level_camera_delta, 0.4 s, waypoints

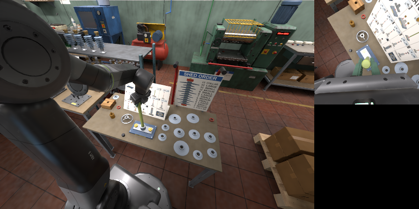R -115 458 466, -26 93 26, 70 0 71, 21. Base. Head -62 45. Camera 763, 0 71 71, 100 0 0

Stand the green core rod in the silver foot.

R500524500500500500479 B500500500
